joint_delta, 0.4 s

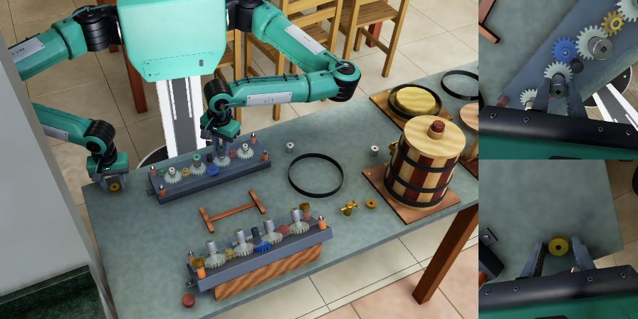R joints 90 58 -107 123 -100 76 -110, 463 -258 16, 1 0 -100, -5 -100 0, 43. L joints 79 32 -83 120 83 -96 43, 451 76 91, -1 1 -100, -71 -71 0, 24. Torso joints 585. Base. Camera 1423 -75 1092, -67 14 -73, 21 98 -1

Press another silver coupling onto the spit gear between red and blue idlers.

R500499500499501500499500 L493502495501490505500476 B500500500
